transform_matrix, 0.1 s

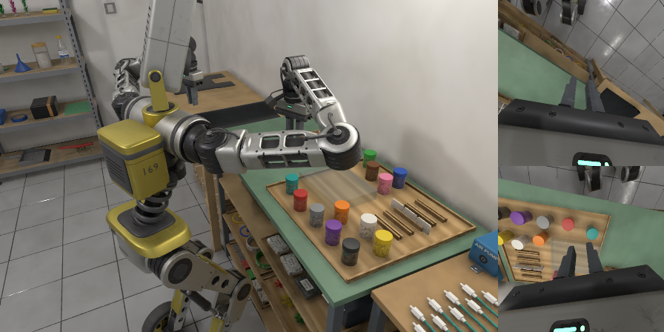R 320 -250 237, -1 0 -100, 0 100 0, 21. L 318 250 236, 0 0 -100, 0 100 0, 18. Base. Camera -415 -836 705, 58 63 -51, 71 -70 -5
right matrix: -1.000 -0.002 -0.005 0.320 -0.002 1.000 -0.003 -0.250 0.005 -0.003 -1.000 0.237; gripper: 0.021
left matrix: -1.000 -0.003 -0.002 0.318 -0.003 1.000 -0.001 0.250 0.002 -0.001 -1.000 0.236; gripper: 0.018
base: 0.000 0.000 0.000

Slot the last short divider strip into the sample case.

right matrix: -1.000 -0.002 -0.005 0.320 -0.002 1.000 -0.002 -0.251 0.005 -0.002 -1.000 0.237
left matrix: -1.000 -0.003 -0.003 0.319 -0.003 1.000 0.000 0.250 0.003 0.000 -1.000 0.236
base: 0.000 0.000 -0.002
